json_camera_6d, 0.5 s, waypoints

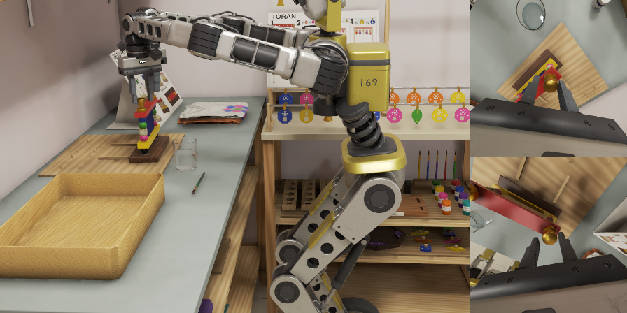R -253 -215 1986, 4 95 31, -62 -22 75, 37. L -262 -165 1834, 4 95 31, -88 18 -45, 37. Base. Camera 591, -4 -95 -31
{"right": {"position": [-0.253, -0.215, 1.986], "rotation": [-0.785, 0.221, -0.579, -0.618, -0.219, 0.755], "gripper": 0.037}, "left": {"position": [-0.262, -0.165, 1.834], "rotation": [0.480, 0.251, -0.840, -0.876, 0.177, -0.448], "gripper": 0.037}, "base": [0.000, 0.000, 0.000]}

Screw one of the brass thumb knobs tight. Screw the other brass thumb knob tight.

{"right": {"position": [-0.252, -0.215, 1.986], "rotation": [-0.997, 0.056, -0.045, -0.060, -0.304, 0.951], "gripper": 0.025}, "left": {"position": [-0.261, -0.165, 1.833], "rotation": [-0.105, 0.312, -0.944, -0.994, 0.004, 0.112], "gripper": 0.025}, "base": [0.000, 0.000, -0.001]}
